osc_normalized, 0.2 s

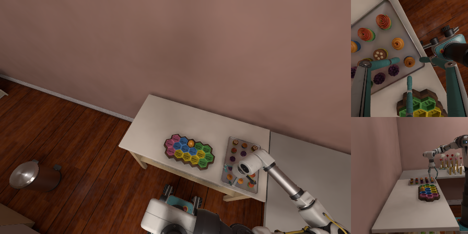R 355 -249 59, 0 0 -100, -50 87 0, 62, tips 0 -37 199, 33 19 200, -32 19 200. Base. Camera 60 14 1087, 49 19 -85, 35 -94 -1

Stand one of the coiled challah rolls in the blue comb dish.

[-0.002, -0.003, -0.051, 0.000, 0.000, 0.000, 0.38, 0.000, 0.025, 0.001, -0.027, -0.019, 0.000, 0.032, -0.022, 0.000, 0.000, 0.000, 0.000]
